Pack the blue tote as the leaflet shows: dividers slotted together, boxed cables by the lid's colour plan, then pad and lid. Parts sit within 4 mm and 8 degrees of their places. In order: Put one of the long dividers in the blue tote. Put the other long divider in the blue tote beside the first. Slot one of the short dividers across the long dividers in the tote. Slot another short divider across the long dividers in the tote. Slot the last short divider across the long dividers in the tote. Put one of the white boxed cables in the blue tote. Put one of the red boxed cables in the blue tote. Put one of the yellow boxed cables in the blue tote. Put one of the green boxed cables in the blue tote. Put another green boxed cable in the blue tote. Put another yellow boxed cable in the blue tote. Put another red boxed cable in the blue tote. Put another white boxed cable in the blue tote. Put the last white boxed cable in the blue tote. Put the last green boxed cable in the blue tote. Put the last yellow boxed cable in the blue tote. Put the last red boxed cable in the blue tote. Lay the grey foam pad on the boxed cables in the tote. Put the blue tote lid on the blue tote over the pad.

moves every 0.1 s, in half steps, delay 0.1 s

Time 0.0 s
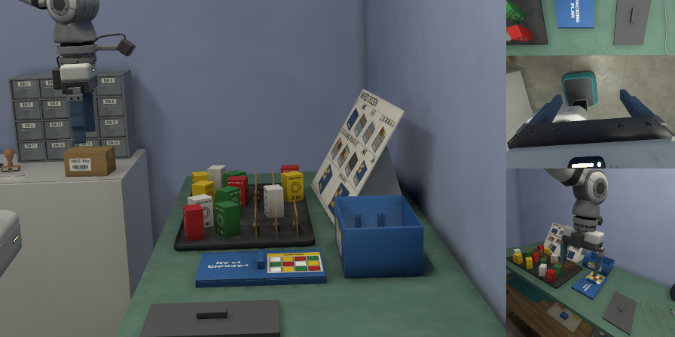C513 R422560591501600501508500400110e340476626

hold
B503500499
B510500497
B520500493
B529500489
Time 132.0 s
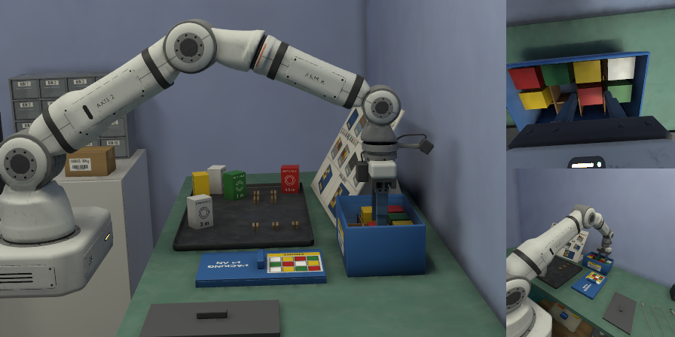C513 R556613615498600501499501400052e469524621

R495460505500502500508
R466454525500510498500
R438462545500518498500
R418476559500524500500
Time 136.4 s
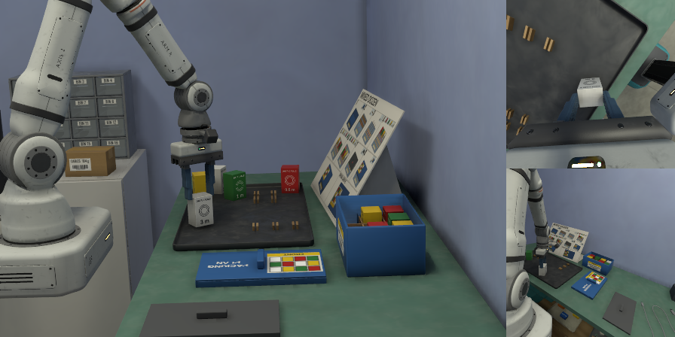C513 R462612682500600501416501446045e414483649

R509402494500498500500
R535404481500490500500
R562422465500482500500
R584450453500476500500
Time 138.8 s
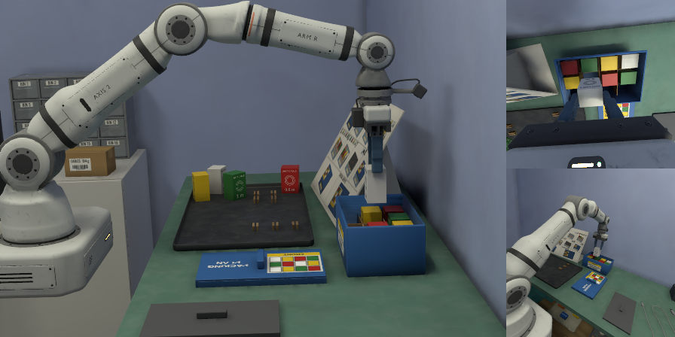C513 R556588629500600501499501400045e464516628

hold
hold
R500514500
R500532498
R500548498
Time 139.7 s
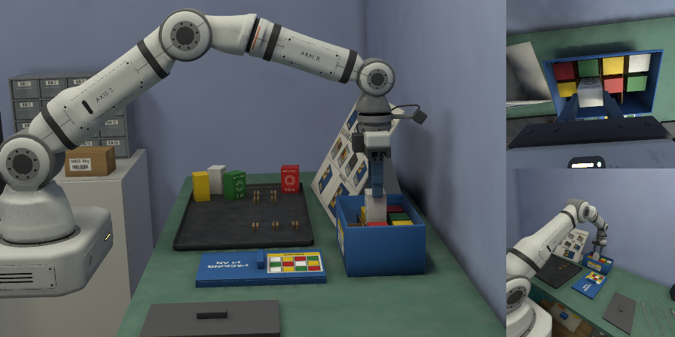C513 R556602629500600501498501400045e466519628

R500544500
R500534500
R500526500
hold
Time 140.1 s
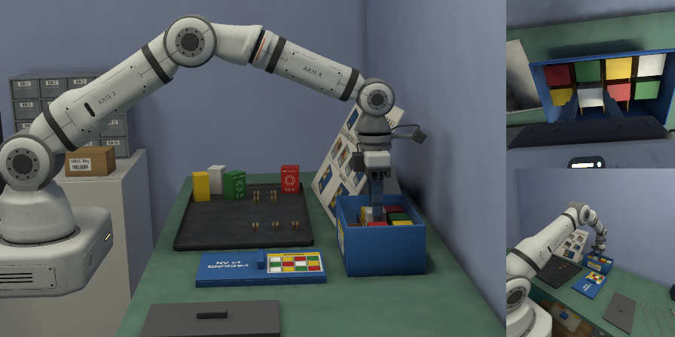C513 R556611629500600501498501400045e468522628

R500502500
hold
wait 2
R498500500500500502515
R498500500500500500507
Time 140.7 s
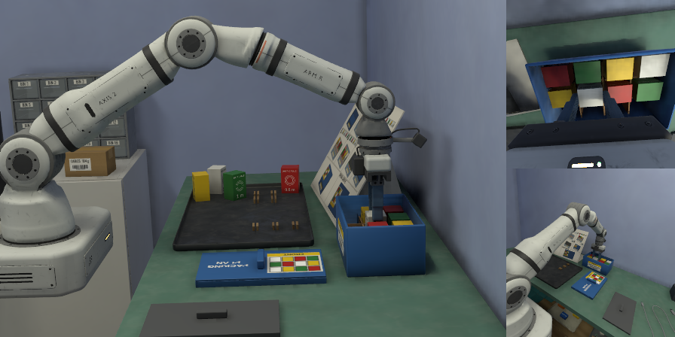C513 R556613629500600501498501400045e469522628

hold
hold
R500498500
hold
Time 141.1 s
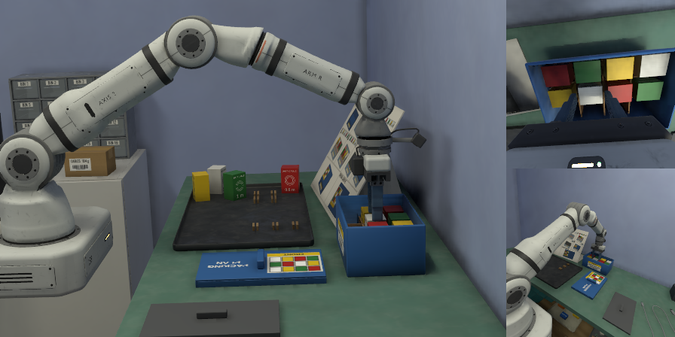C513 R556613629500600501498501400052e469522628

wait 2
R500482500
R497462505500500500508
R478454531
R458462563500502500500
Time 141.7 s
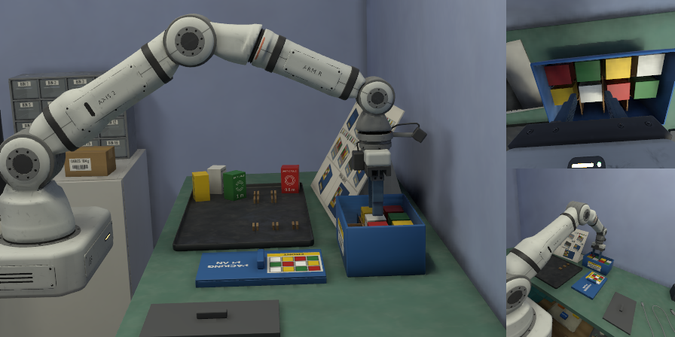C513 R556607630500600501498501400055e466518629

R447476584500504500500
R442490587500506502500
R440500589500506502500
R441502591500506500500
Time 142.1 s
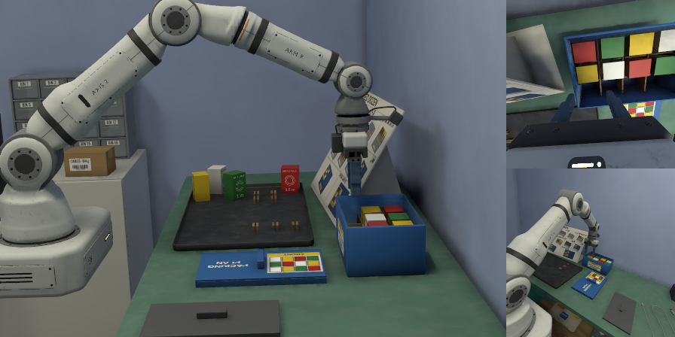C513 R544603647500600501495501400060e458509638

R441502591500506500500
R440502589
R440504589502504500500
R440502589502506500500
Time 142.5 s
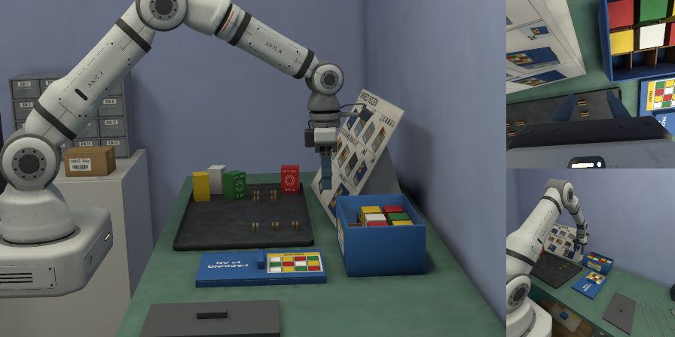C513 R533604664500600500492500400060e452504644

R441502591500506502500
R441502591500504502500
R443502591502504500500
R440502589502506500500
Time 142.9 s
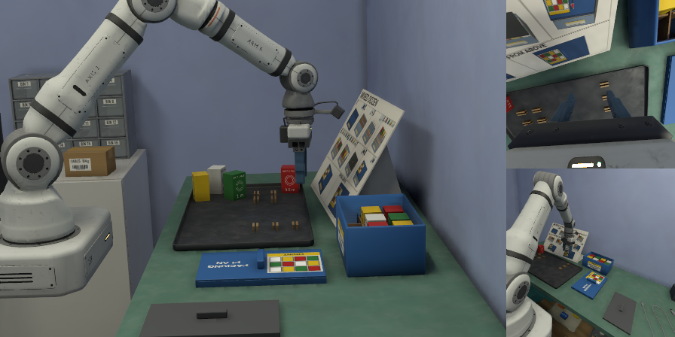C513 R520605684500600501488500401060e445500653

R440504589500506500500
R443504591500504500500
R443502591500504502500
R440502589502506502500
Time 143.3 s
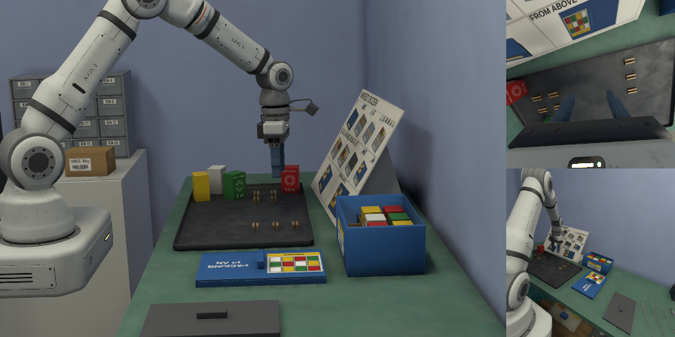C513 R505606706500600501484501401060e438499664

R440502589502506500500
R440502589500504500500
R441502591500504500500
R443504591502506500500
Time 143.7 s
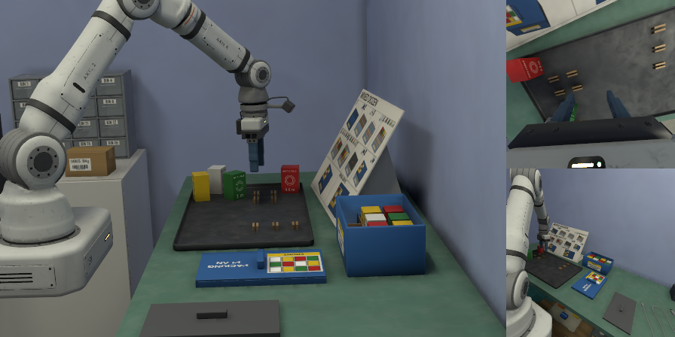C513 R492606725500600500480500402060e432500673

R440504589502506502500
R440504589500506502500
R442502589500504500500
R444502589500504500500
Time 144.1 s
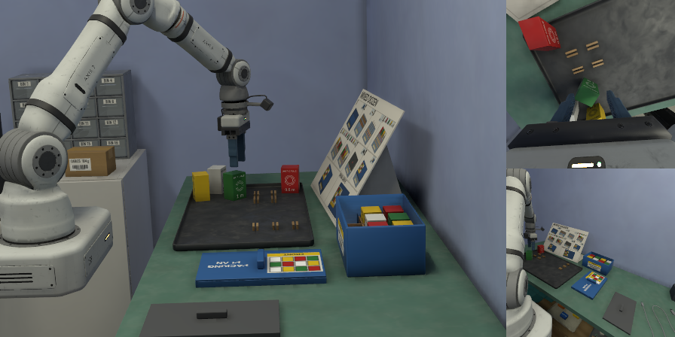C513 R479607744500600501475500403060e428503682

R448502578502504500500
R458504563502504500500
R470500545
R481500528500502502500
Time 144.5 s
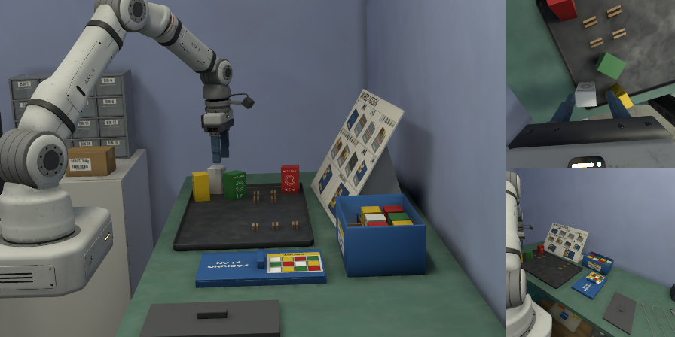C513 R469608760500600501473501404060e424507690

R493500514
R498500502500500500500
hold
hold
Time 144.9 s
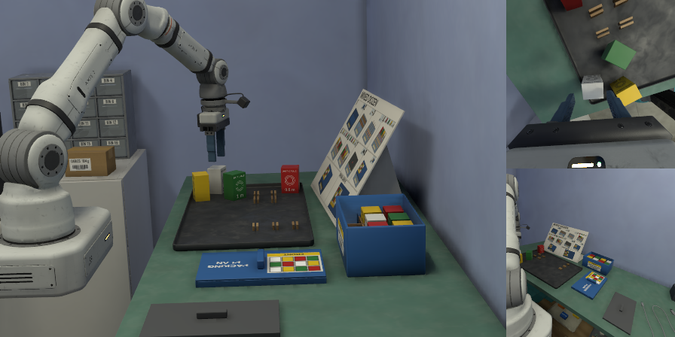C513 R468608762500600501472501404060e424508691

R500500500
hold
hold
R499516496500502500500
R499530494
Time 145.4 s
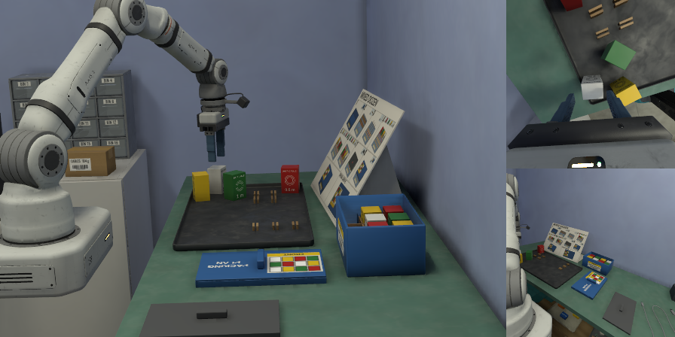C513 R468608762500600501472501404060e424508691

R499534494500502500500
R499526496500502500460
R500516498500500500460
R500506500500500500460
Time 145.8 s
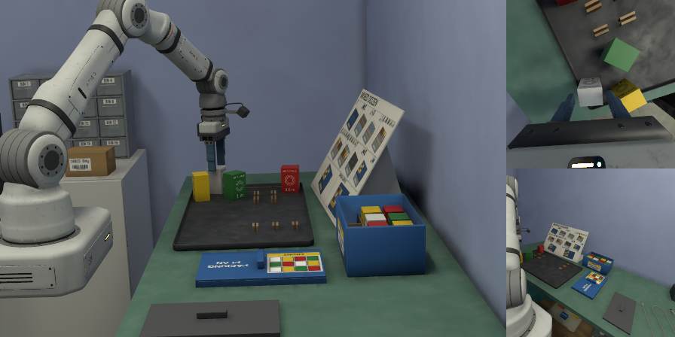C513 R467614761500600501471501404057e425510692

R500500500500500500460
R500500500500500500460
R500500500500500500490
R500498500500500500490
R500498500500500500490
hold
hold
R500500500
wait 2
R500480500
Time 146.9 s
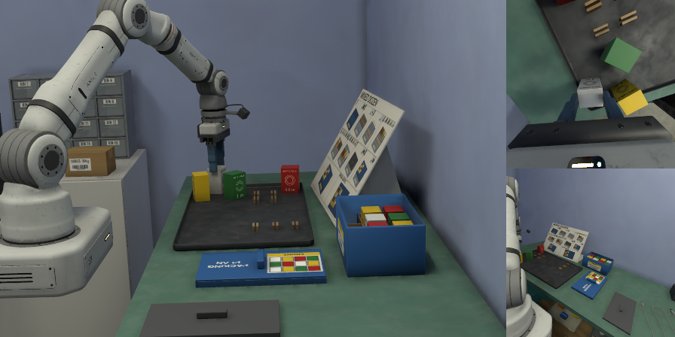C513 R467615761500600501471501404045e425510692

R500456500
R502422498
R504404491
R516404468500498500500
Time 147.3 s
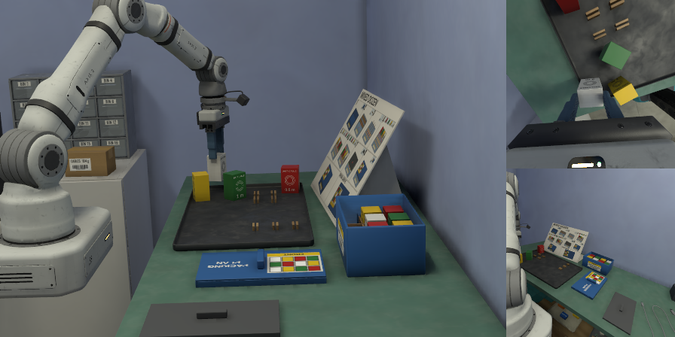C513 R468603761500600501471501404045e423507690

R527420442
R539444419498496500500
R545466407
R548484403496496501500
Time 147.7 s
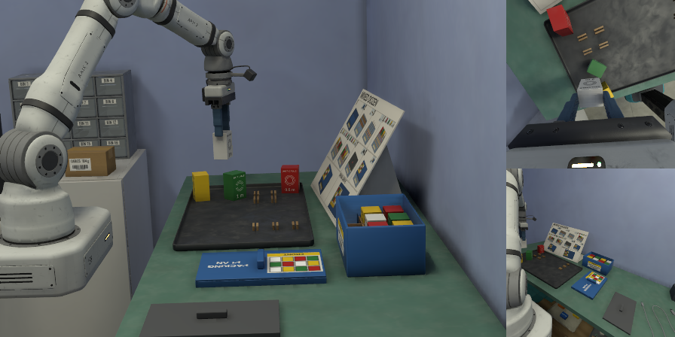C513 R474588747500600501473501404045e422498679

R550492400496494501500
R550498400498494500500
R547500399498494500500
R547500399498494498500
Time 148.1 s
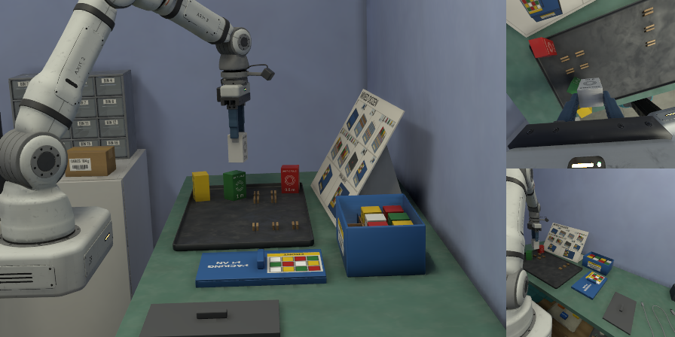C513 R485587726499600499477499403045e424493668

R548500401496496499500
R550498400496496501500
R549500398496494501500
R549500398
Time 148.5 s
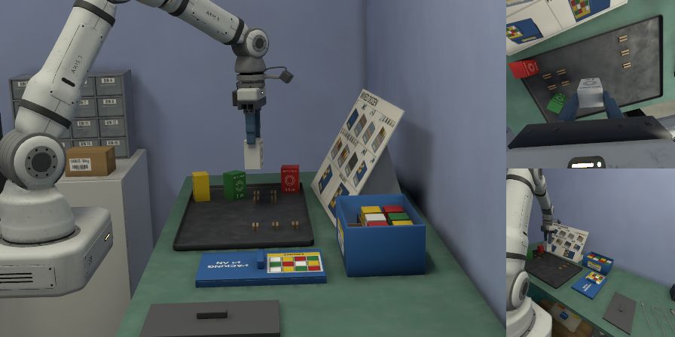C513 R496587704499600498481497402045e426490659

R548498401498496498500
R548500401498494498500
R548500401496494501500
R550500400496496501500
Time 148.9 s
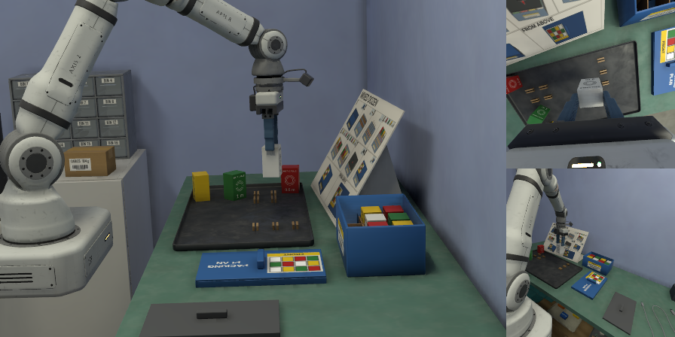C513 R507587680500600496485496401045e431490649

R550500400498496500500
R547500399498494498500
R547498399498494498500
R548500401496494501500
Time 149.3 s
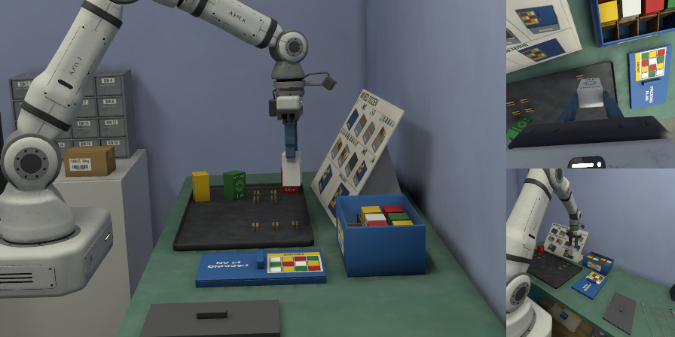C513 R518587659500600495489495401045e436491641

R550500400496496501500
R550500400498496498500
R547500399498494498500
R548500401496494501500
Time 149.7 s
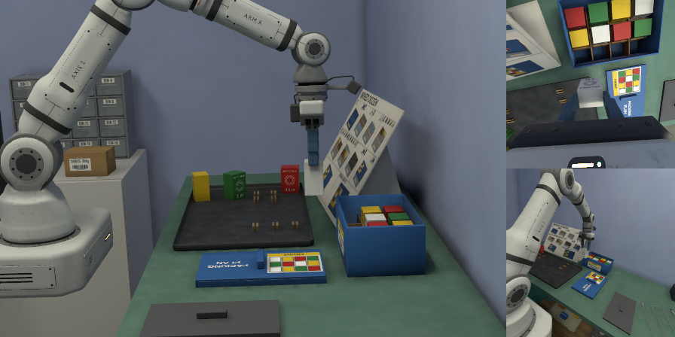C513 R529587637500600493493493400045e443495633

R550500400496496501500
R550500400498496498500
R546500401498496498500
R542500412498496500500
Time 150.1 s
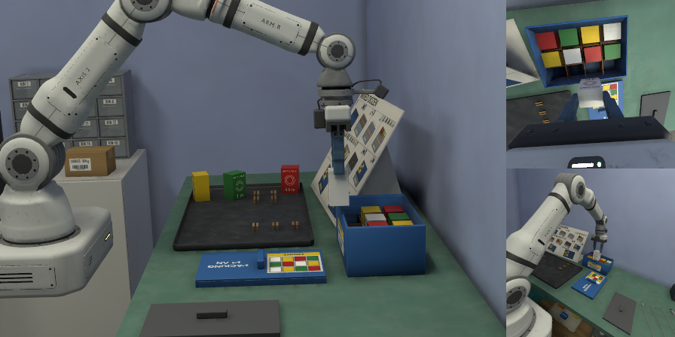C513 R539587616500600492496492400045e451501625

R535500428498496500500
R525500450
R514498469498498498500
R507498486
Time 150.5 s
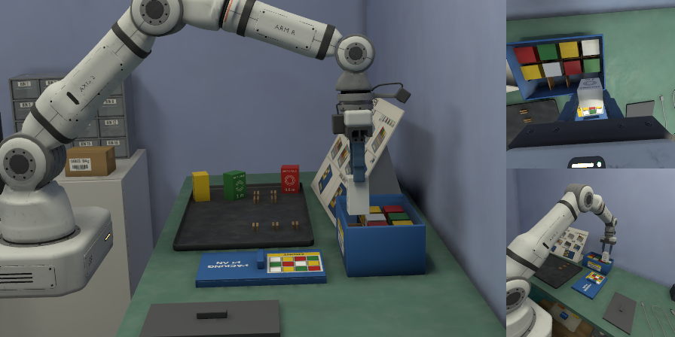C513 R545588604500600491498491400045e455506620

hold
hold
hold
hold
R499518496
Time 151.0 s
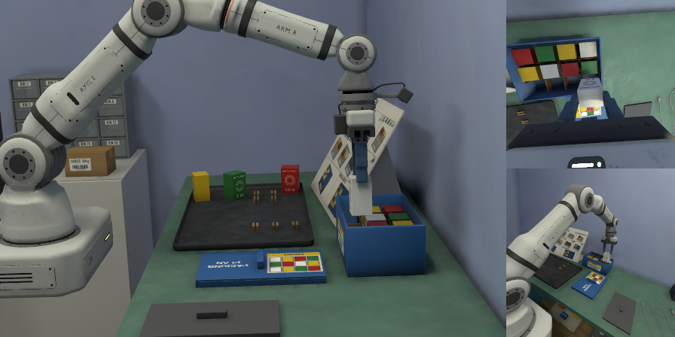C513 R546588603501600490499490401045e456507620

R496540493500500502500
R495556495498498502500
R494558499496498501500
R495554503496500499500
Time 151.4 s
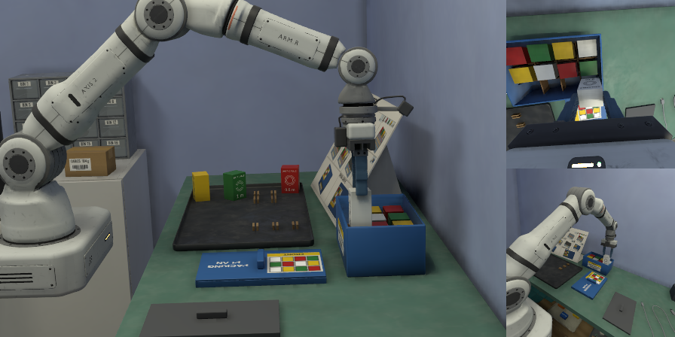C513 R545595602500599490499490401045e457508619

R496548503496500499500
R498544500496500501500
R498538498496500501500
R499534496500500500500
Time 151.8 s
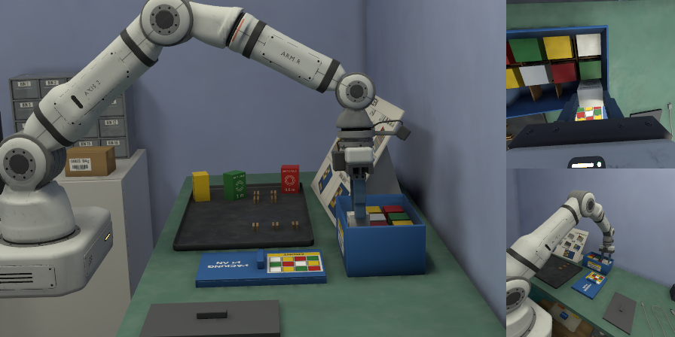C513 R545606603500599487499487401045e460511620

R499530496506500499500
R499524496508500498500
R499516496506500499500
R500508498
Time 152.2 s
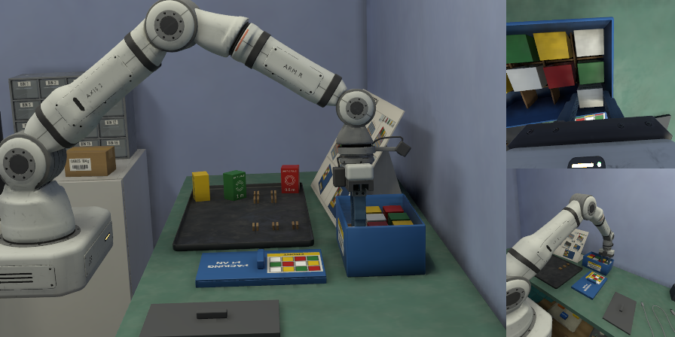C513 R545613602500599489499489401045e462513618

R500502500502500500500
hold
hold
R498498502500500500514
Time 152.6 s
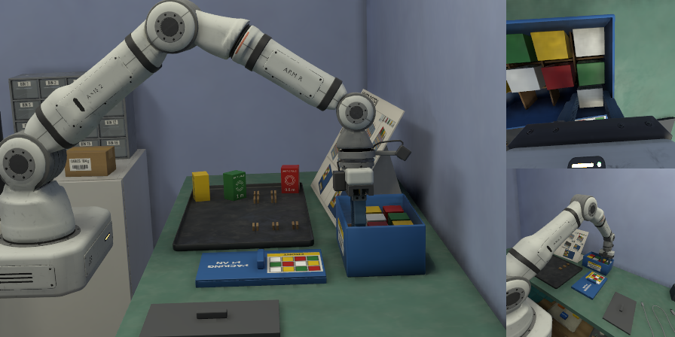C513 R545614602501600491499491400045e462514618

R499498504500500500508
hold
hold
hold
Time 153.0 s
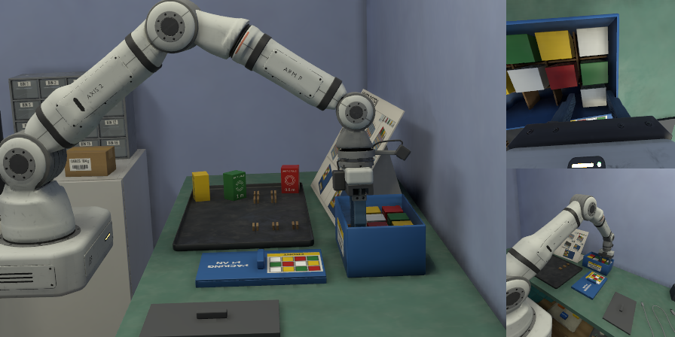C513 R544614603501600491499491400058e462514618

hold
hold
R500500500
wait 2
R501480504
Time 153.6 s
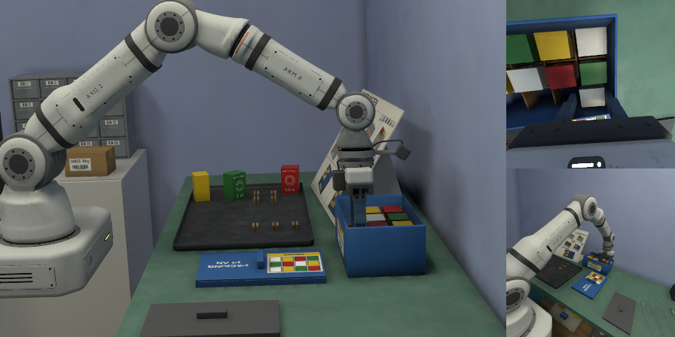C513 R544614602500600491499491400053e462514618

R498458511500502500507
R488444533500504500500
R475446558500508500500
R463466583502512500500
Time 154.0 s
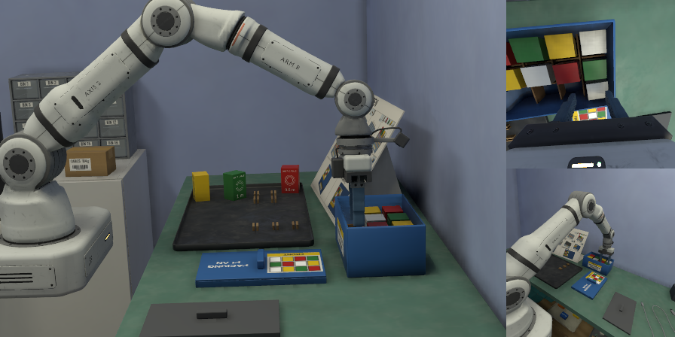C513 R543605607500600491497491400060e457508622

R456488596502516500500
R453502601502518500500
R453504603504518499500
R453504603504518499500
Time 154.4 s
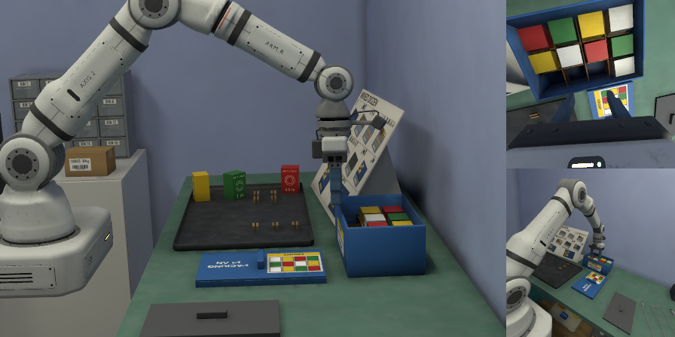C513 R535603625500600492487492401060e452502629

R453502603502516500500
R453504603502516502500
R453504601504518499500
R453504601504518499500
